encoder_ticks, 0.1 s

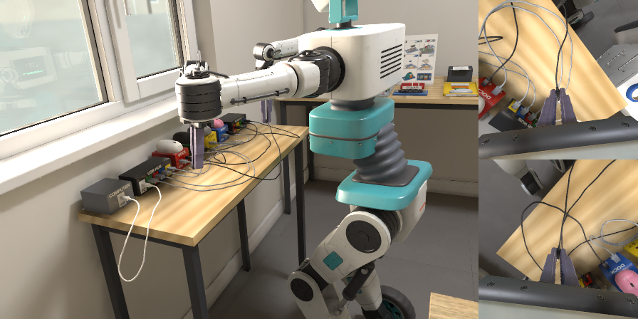R joints 94 30 -92 107 -93 92 -62, 438 -113 79, 9 -8 -99, 66 75 0, 10. L joints 94 79 -91 127 86 -96 116, 353 361 79, 4 12 -99, -92 38 1, 10. Torso joints 295. Base. Camera -408 1071 471, 60 -71 -36, -78 -62 -9
3122,2394,1000,3270,995,3098,1345,10,3115,2945,1017,3498,3028,959,3365,10,295,0,0,2048

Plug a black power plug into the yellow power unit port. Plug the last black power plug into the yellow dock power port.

3122,2403,1003,3240,990,3088,1215,0,3167,2837,959,3480,3041,991,3355,0,293,0,0,2048
